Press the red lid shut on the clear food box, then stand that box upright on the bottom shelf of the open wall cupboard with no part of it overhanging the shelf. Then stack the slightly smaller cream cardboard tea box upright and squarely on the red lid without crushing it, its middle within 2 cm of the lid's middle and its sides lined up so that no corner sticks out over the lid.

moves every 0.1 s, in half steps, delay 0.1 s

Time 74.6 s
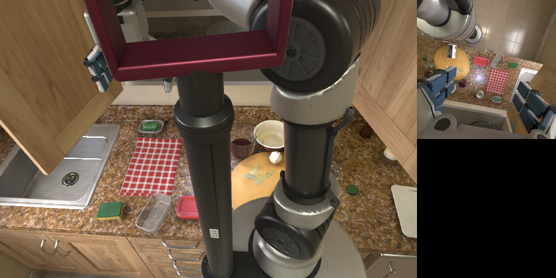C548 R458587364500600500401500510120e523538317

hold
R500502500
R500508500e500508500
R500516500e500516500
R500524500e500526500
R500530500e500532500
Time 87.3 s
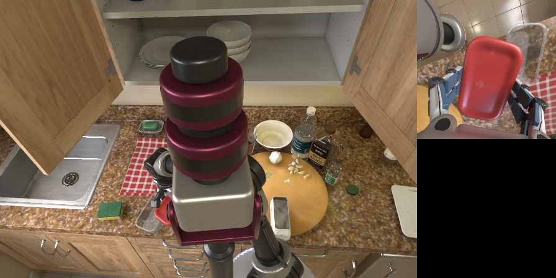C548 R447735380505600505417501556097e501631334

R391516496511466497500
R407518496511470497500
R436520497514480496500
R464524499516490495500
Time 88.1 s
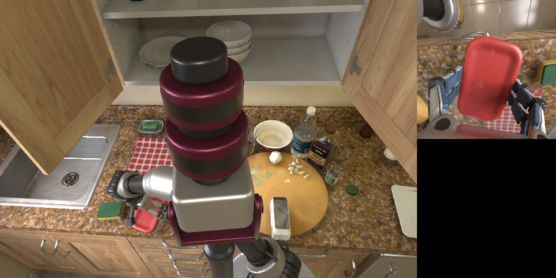C548 R427743379510597522407501538097e485639334

R506500514503500499500
R506500514497500501500
R505510512491500504500
R505516512483500507500
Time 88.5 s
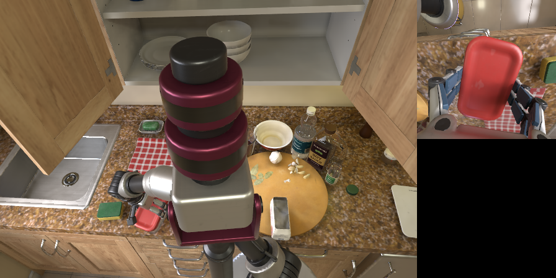C548 R428743382509597521407501538097e485639335

R504520509479500509500
R502520508476500510500
R503518506476500510500
R503518506479500509500
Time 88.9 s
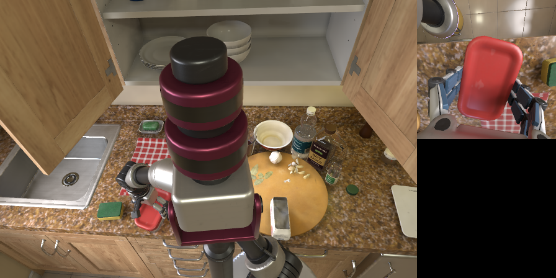C548 R429748384502600504407501538097e486641341

R503518504486500506500
R500516500
R500516500
R500520500
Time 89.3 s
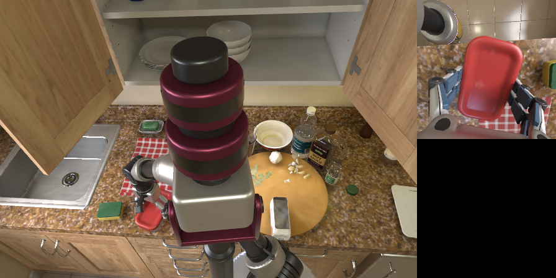C548 R429749384500600500407500537097e486642343

hold
hold
R500510500
R500504500500500500512
R500502500
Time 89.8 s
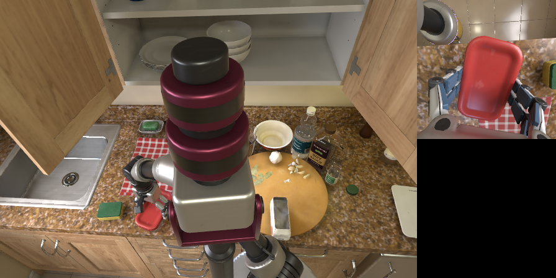C548 R429749384501600500407501537097e486642343

hold
hold
hold
hold
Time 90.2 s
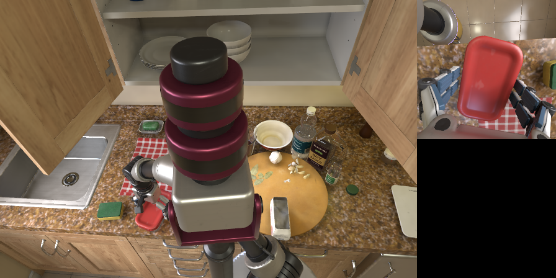C548 R429749384501600500407501537109e486642343

R500500500
R498500499509500496500
R497502496520500492500
R498502492529500488500
R498502490534500487500
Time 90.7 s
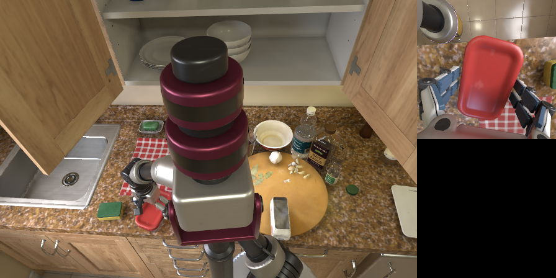C548 R429750383504600508407501538109e485642340

R498502492538500484500
R496502491541500483500
R496502491541500483500
R496502491541500483500
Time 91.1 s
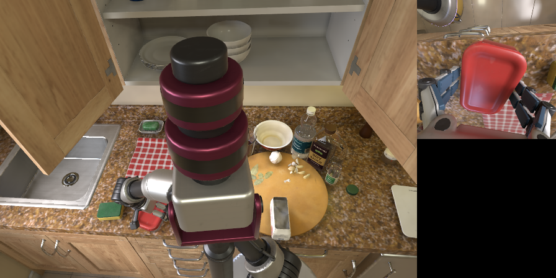C548 R428750382514594532407500538109e480642333

R496502491538500484500
R496502491538500484500
R496500491534500487500
R498500492529500488500
